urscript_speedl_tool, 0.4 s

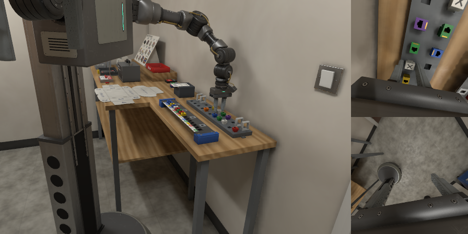R -160 32 310, 0 100 0, -24 0 -97, 110. L 250 439 1231, 0 100 0, -93 0 -37, 32. Base. Camera 479, 1 37 93, 100 -3 0

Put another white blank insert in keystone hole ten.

speedl(in_tool([0.000, 0.000, 0.000, 0.00, 0.00, 0.00]), a=5) # right
rq_move(0) # right
speedl(in_tool([0.000, 0.000, 0.001, 0.00, 0.00, 0.00]), a=5) # left
rq_move(227) # left
set_base([0.000, 0.000, 0.000])
